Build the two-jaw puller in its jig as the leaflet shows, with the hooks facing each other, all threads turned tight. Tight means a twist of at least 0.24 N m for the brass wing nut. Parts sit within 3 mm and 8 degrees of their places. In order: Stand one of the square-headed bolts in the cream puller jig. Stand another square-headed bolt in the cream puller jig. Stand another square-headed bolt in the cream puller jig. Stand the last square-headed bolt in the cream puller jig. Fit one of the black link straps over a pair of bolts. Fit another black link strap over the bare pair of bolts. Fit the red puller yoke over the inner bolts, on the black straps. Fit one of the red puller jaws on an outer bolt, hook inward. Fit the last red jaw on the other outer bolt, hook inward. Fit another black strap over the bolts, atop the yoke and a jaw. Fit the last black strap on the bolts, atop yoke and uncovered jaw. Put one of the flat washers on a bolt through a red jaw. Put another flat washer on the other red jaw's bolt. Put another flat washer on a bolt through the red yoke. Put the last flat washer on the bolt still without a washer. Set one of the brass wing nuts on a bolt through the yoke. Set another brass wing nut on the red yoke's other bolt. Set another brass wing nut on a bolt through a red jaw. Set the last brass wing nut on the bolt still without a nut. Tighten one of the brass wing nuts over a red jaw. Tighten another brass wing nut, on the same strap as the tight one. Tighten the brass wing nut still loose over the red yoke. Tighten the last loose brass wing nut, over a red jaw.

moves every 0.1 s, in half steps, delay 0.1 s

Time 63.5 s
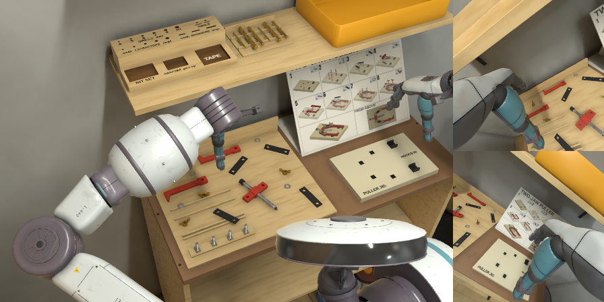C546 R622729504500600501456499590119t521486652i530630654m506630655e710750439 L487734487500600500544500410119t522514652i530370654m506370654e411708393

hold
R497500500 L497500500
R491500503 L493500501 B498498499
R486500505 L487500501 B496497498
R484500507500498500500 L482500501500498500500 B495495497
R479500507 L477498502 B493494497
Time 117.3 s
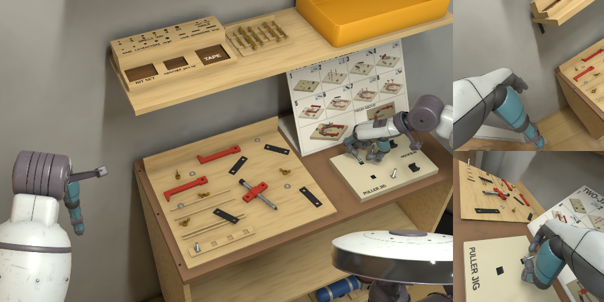C546 R602780520491599506408489539010t524537633i526580636m509554592e723739444 L414714426500600500539500408119t522514652i530370654m506370654e414724308

R500460500
R500472500
R500488500
hold
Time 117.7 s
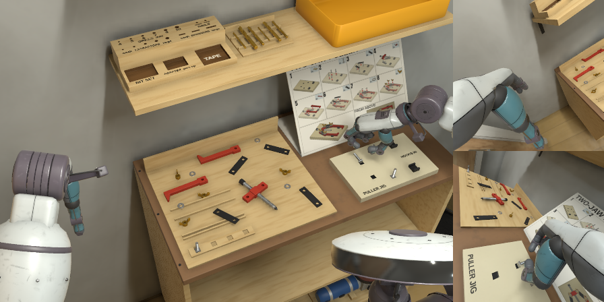C546 R602773520491599506408489539010t524537633i526580636m509554592e723738445 L414714426500600500539500408119t522514652i530370654m506370654e414724308

hold
R500502503506492497500t500501500i500499499e496494504
R497504503510484496500
R496506504513478493500i500499500
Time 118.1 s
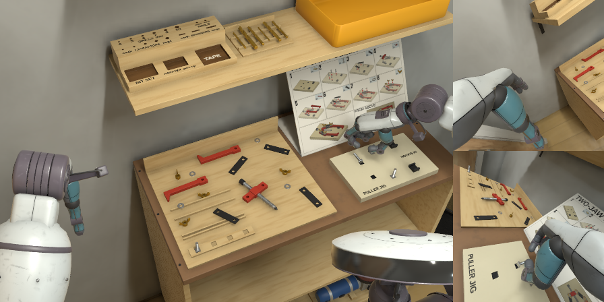C546 R601774521492599509406489533009t524537633i526579635m509554592e722737445 L414714426500600500539500408119t522514652i530370654m506370654e414724308

R494508506516472493500
R494508506518470493500
R494508506520468492500
R496508507520468492500
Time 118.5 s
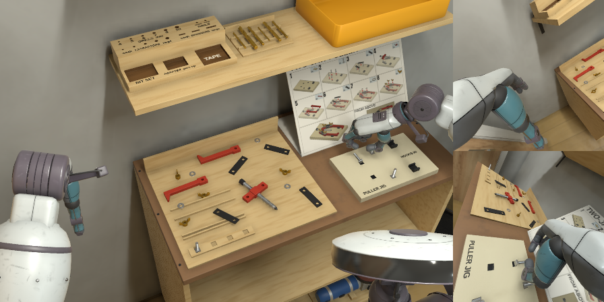C546 R600775523494598521401492510009t524538633i526579636m509554592e721738447 L414714426500600500539500408119t522514652i530370654m506370654e414724308

R496508507520470492500
R497508506518470493500
R496508504516472493500e496496507
R497506503513478493500
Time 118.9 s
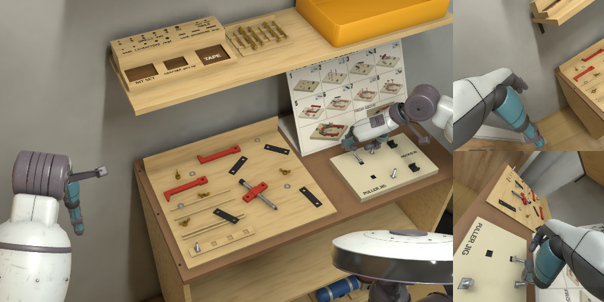C546 R600777524493595532401496490009t524538633i526579636m509554592e719739449 L414714426500600500539500408119t522514652i530370654m506370654e414725308

R497502503510486496500
hold
R500502500500498500500
hold
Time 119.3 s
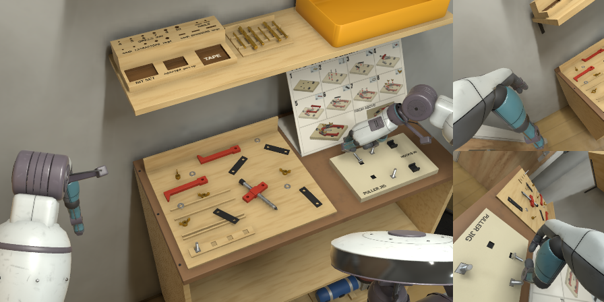C546 R599777525493593537402500481009t524538633i526579636m509554592e719738449 L414714426500600500539500408119t522514652i530370654m506370654e414725309

hold
R500520500
R500538500
R501540499
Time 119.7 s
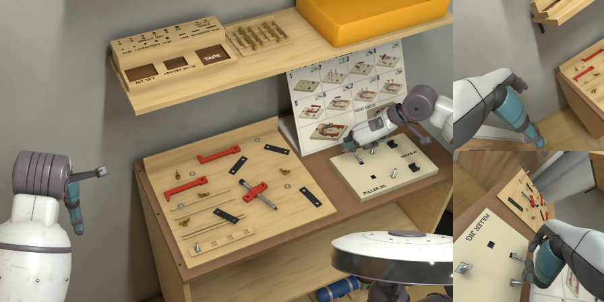C546 R599781525493593536402500480009t524538633i526579636m509554592e719740449 L414714426500600500539500408119t522514652i530370654m506370654e414725309

R500530500
R500524500
R500518500
R500510500
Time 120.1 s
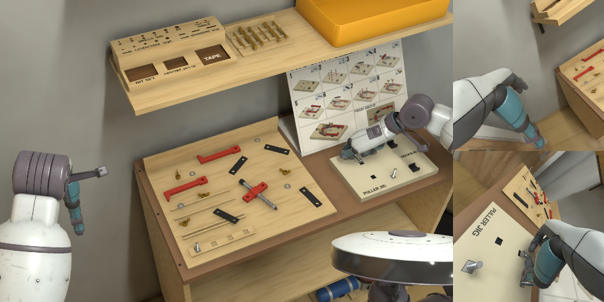C546 R599786525492593536402500481009t524538633i526579635m509554592e719741449 L414714426500600500539500408119t522514652i530370654m506370654e414725309

hold
hold
Rt500502500i500497500
Rt500504500i500496500
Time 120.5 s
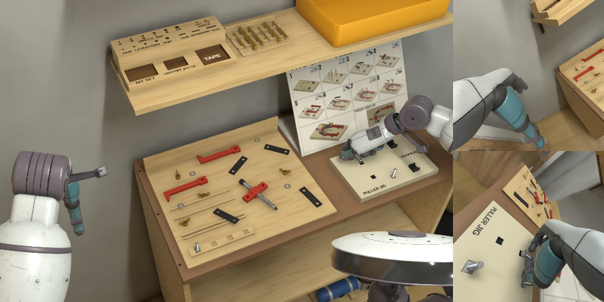C546 R599787525492593537402499481008t524538633i526578635m509554592e719741449 L414714426500600500539500408119t522514652i530370654m506370654e414725309

hold
Rt500503500i500496500
Rt500503500i500495500
hold
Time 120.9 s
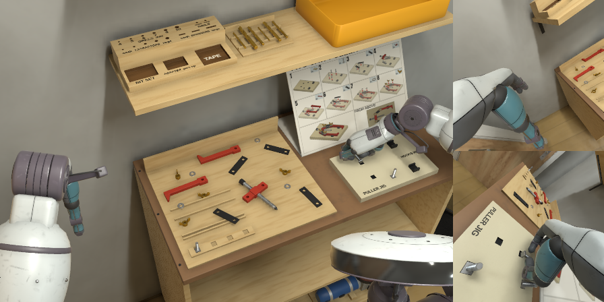C546 R599786525492593537402499481004t524541633i526577635m509554592e719741449 L414714426500600500539500408119t522514652i530370654m506370654e414725309

Rt500503500
Rt500503500i500495500
Rt500503500
Rt500503500i501495500
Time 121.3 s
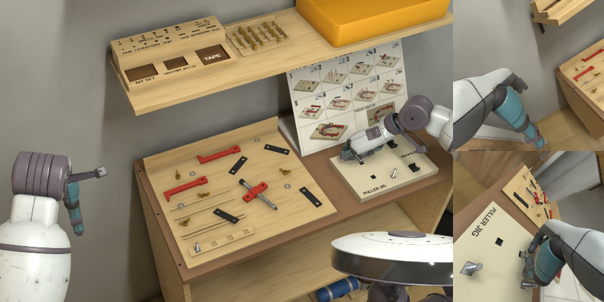C546 R599786525492593537402499481000t524545633i527574636m509554592e719741449 L414714426500600500539500408119t522514652i530370654m506370654e414725309

Rt500503500i501494500
Rt500504500
Ri500494500
Rt500499499i500499499
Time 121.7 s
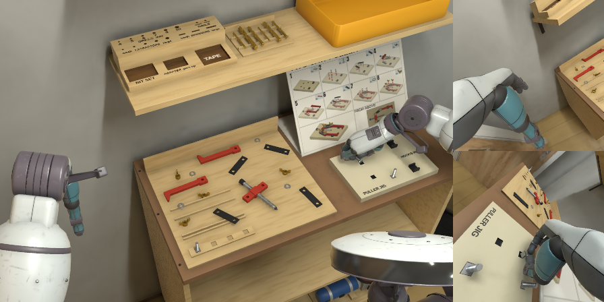C546 R599786525492593537402499481000t524548634i527572636m509554592e719741449 L414714426500600500539500408119t522514652i530370654m506370654e414725309

Rt501501498i501497498m500500499
Rt501503498i501496498m500499496
R504504501
R504496501m500500496
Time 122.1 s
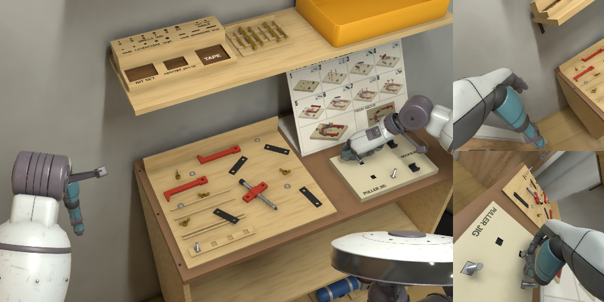C546 R599786525492593536402499481000t524548633i527571635m509553589e719741449 L414714426500600500539500408119t522514652i530370654m506370654e414725309

R504482501m500500496
R500466500m500500496
R499458499m500500496
R499456499i500498499m500501497
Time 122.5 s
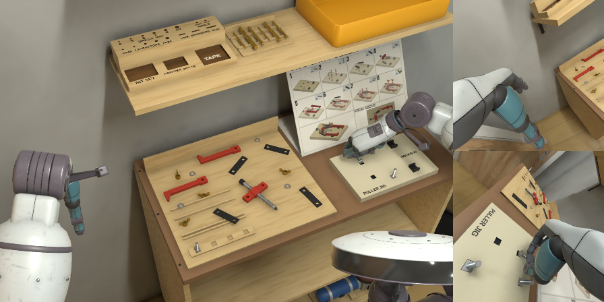C546 R599782525492593537402500481000t525550632i528568635m509554585e719740449 L414714426500600500539500408119t522514652i530370654m506370654e414725309

R500466500t500501499m500501498
Rt500502499m500501498
R500498503
hold
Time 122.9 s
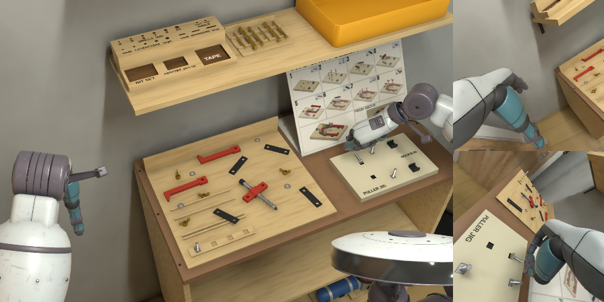C546 R599776525493593537402500481000t524550632i528568634m509555582e719739449 L414714426500600500539500408119t522514652i530370654m506370654e414725309

R500500500t500500501i500500501
R500502500496502499500t500499500i500501500m500500501
R500506500490504498500t500495501i500505501m500499505e490494510
R499512501480506497500t500490500i499509500m500499509
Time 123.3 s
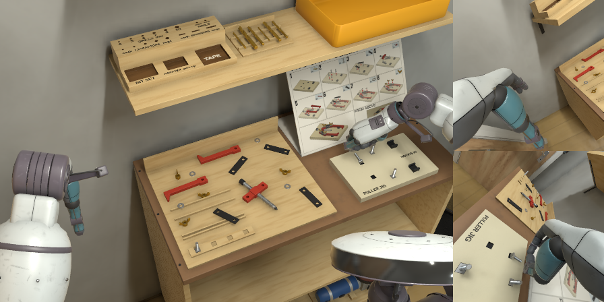C546 R599777525494594533402500482000t524549632i528569635m509555583e718739450 L414714426500600500539500408119t522514652i530370654m506370654e414725309

R500516503472510497500t500489501i499509501m500499509
R500520503468510495500i499506500m500500507
R500520503466510494500m500501503
R500520503470510495500t500499500
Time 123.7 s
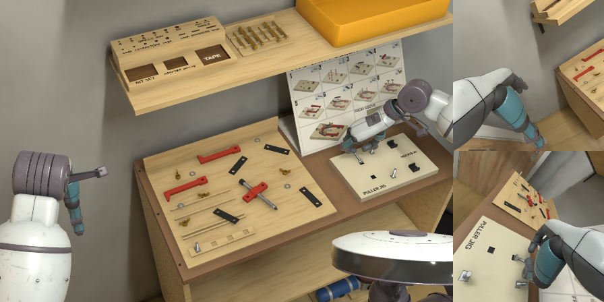C546 R600780524498599515401500488007t524539633i527578635m509554592e712740456 L414714426500600500539500408119t522514652i530370654m506370654e414724308

R500522503477508497500
R501522501487504498500
R500522500494502500500e496500504
R500520500
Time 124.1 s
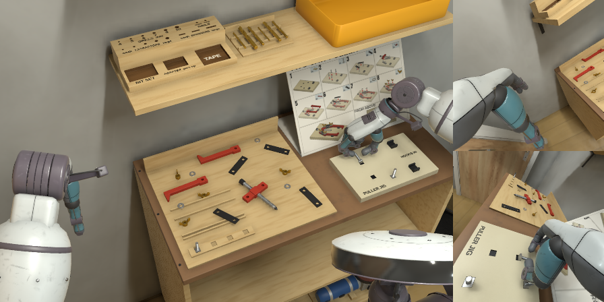C546 R600785524500600500400500492008t524538633i526578635m509555593e710741458 L414714426500600500539500408119t522514652i530370654m506370654e414724308

R501516499
R501512499
hold
hold
